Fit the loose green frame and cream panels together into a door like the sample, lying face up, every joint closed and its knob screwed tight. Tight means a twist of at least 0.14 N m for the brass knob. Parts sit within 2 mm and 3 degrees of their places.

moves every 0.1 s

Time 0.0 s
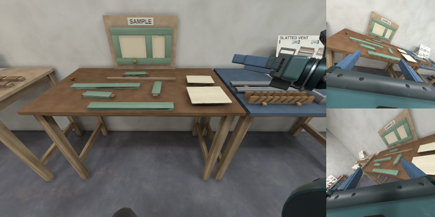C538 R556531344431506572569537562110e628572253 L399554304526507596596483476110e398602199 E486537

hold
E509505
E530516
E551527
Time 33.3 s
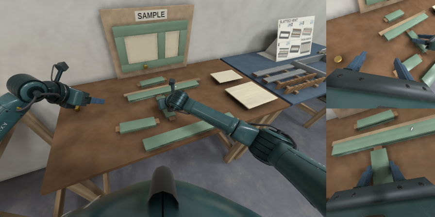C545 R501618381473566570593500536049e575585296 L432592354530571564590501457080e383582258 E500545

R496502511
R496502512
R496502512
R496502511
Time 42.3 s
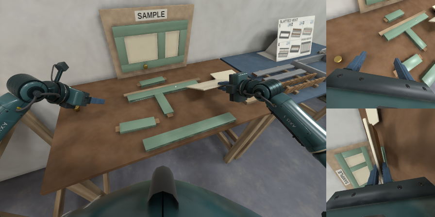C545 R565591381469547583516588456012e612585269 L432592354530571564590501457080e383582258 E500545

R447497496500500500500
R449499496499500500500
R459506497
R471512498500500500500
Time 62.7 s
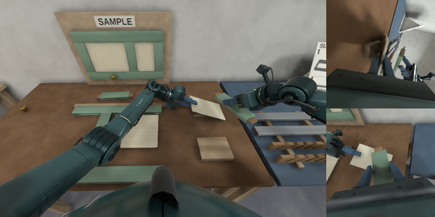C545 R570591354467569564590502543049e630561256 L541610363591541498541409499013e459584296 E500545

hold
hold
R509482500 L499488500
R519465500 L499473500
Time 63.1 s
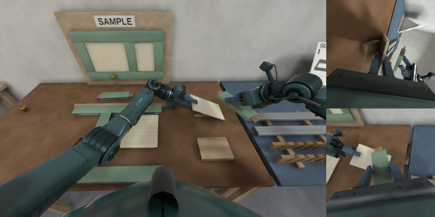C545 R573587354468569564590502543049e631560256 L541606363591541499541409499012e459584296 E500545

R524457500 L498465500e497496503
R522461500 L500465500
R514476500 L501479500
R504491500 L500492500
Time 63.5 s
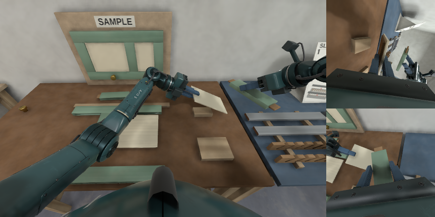C545 R580574354467569564590502543049e633553254 L541595363590543499543410499011e458582298 E500545

hold
hold
R500500500 L500500500500500499500
B500500505
B500500513
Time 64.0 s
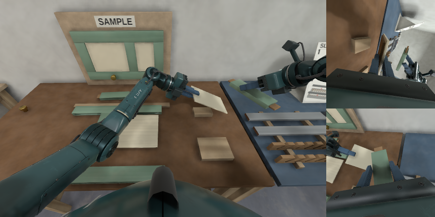C545 R580574354468569564590502543049e633553254 L541595363591542498542409499011e458582298 E500545

B500500523
B500500533
B500500542
B501500550
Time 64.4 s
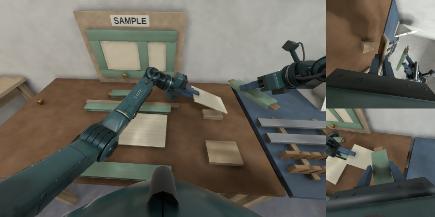C545 R580574354468569564590502543049e632553256 L541595363591542498542409499011e456582297 E500545

L500499499 B501500558
B500500565
B500501570
B500501574
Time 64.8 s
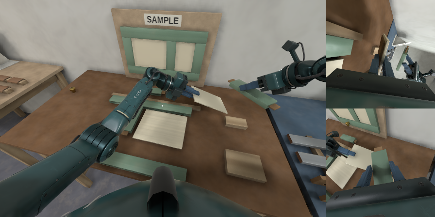C545 R580574354468569564590502543049e632554254 L541595363591542498542409499011e458582298 E500545

B501500578
B501500581
B501500583
B500500582
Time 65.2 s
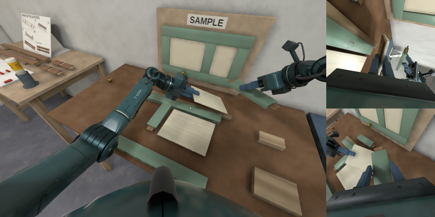C545 R580574354468570564590502543049e633553254 L541595363591542498542409499011e458582298 E500545

B500500580
B500500578
B501500576
B501500570
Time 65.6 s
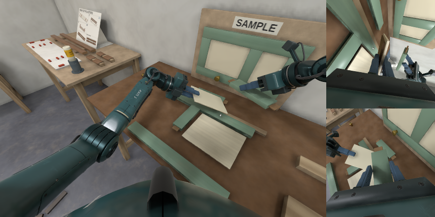C545 R580574354468570564590502543049e633553254 L541595363591542498542409499011e458582298 E500545

B500500565
B500500559
B500500551
B501500543
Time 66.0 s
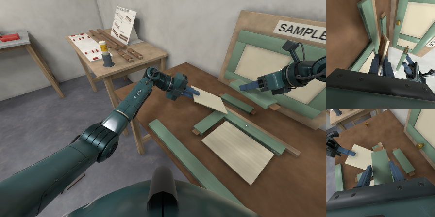C545 R580574354468570564590502543049e633553254 L541595363591542498542409499011e458582298 E500545

B500500534
B500500525
B500500515
hold
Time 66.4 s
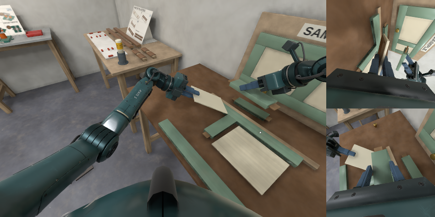C545 R580574354468569564590502543049e633553254 L541595363591542498542409499011e458582298 E500545

hold
hold
hold
hold
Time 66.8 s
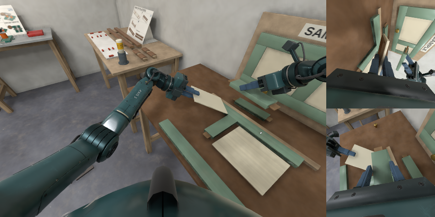C545 R580574354468569564590502543049e633553254 L541595363591542498542409499011e458582298 E500545

L501499496500493501500
L502498491500485503500
L502498487500482503500
L502497487500483502500
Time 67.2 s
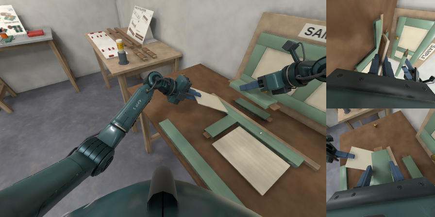C545 R580574354468569564590502543049e633553254 L542594359587546517545411508011e454591292 E500545

L502497488499484502500
L502497488499483502500
L502498488499484502500
L502499488499485501500e508514482
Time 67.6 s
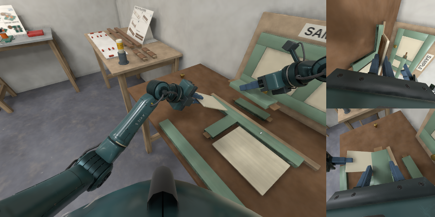C545 R580574354468569564590502543049e633553254 L542593354579549537545413520011e452598285 E500545

L501505490499487501500
L500510493499490501500
L500508496500495500500
hold
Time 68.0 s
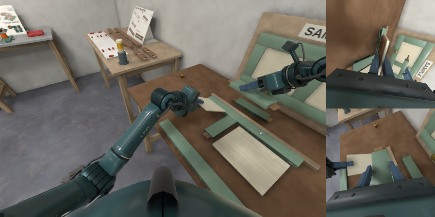C545 R580574354468569564590502543049e633553254 L542596352573550546542413527011e455603279 E500545

hold
hold
L501512501
L501523501501500500500
L500524500
